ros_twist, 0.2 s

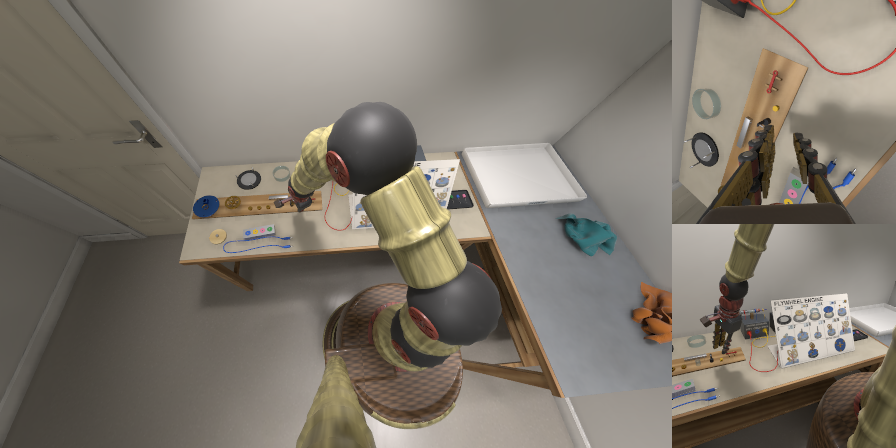R 547 304 128, 33 18 -93, -83 -41 -38, 26. Base. Camera 39 189 928, 45 -4 -89, -8 -100 0

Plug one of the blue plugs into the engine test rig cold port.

twist: {linear: {x: -0.205, y: 0.164, z: -0.099}, angular: {x: 0.08, y: 0.72, z: -1.03}}
gripper: {position: 0.026}
cmd_vel: {linear: {x: 0.000, y: 0.000}, angular: {z: 0.00}}
